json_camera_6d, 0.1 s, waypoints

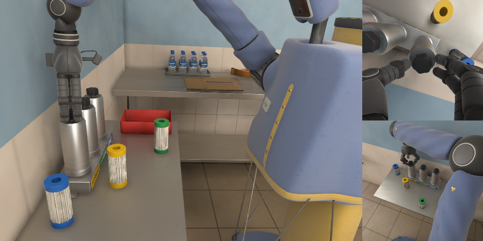R -305 -29 744, -10 92 38, 37 39 -84, 46, tips 0 -35 176, 15 33 178, -15 33 178. Base. Camera 511, 5 -92 -39
{"arm": {"position": [-0.305, -0.029, 0.744], "rotation": [0.924, -0.059, 0.378, 0.370, 0.389, -0.844], "gripper": 0.046, "thumb": [0.000, -0.035, 0.176], "index": [0.015, 0.033, 0.178], "middle": [-0.015, 0.033, 0.178]}, "base": [0.000, 0.000, 0.000]}

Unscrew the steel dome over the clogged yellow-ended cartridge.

{"arm": {"position": [-0.306, -0.029, 0.743], "rotation": [0.960, 0.191, -0.204, -0.261, 0.351, -0.899], "gripper": 0.045, "thumb": [0.000, -0.035, 0.176], "index": [0.015, 0.033, 0.178], "middle": [-0.015, 0.033, 0.178]}, "base": [0.000, 0.001, 0.001]}
